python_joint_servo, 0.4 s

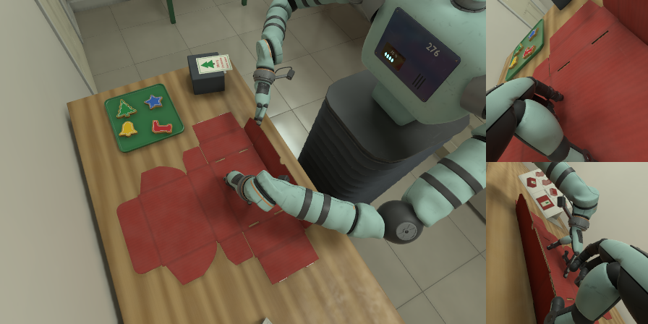R joints 12 58 -32 129 60 -38 11, 375 -141 80, 25 31 -92, 57 72 40, 25, tips 13 13 90, 13 66 91, 5 36 62. L joints 51 21 -44 71 84 -71 -12, 519 6 10, 0 1 -100, -31 95 1, 62, tips 12 11 103, 12 -91 103, 5 -36 62. Torso joints 294. Base. Camera 680 285 759, -25 -41 -87, -89 44 5
right.servo_j([0.201, 1.016, -0.560, 2.252, 1.054, -0.668, 0.186])
right.gripper.move(0.025)
right.move_thumb(0.013, 0.013, 0.090)
right.move_index(0.013, 0.066, 0.091)
right.move_middle(0.005, 0.036, 0.062)
left.servo_j([0.892, 0.359, -0.773, 1.240, 1.468, -1.240, -0.214])
left.gripper.move(0.062)
left.move_thumb(0.012, 0.011, 0.103)
left.move_index(0.012, -0.091, 0.103)
left.move_middle(0.005, -0.036, 0.062)
torso.move(0.294)
base.move(0.000, 0.000, 0.000)

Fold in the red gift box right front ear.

right.servo_j([0.154, 1.012, -0.535, 2.257, 1.019, -0.629, 0.181])
right.gripper.move(0.026)
left.servo_j([0.871, 0.351, -0.771, 1.220, 1.459, -1.210, -0.248])
left.gripper.move(0.046)
left.move_thumb(0.019, -0.001, 0.105)
left.move_index(0.015, -0.089, 0.103)
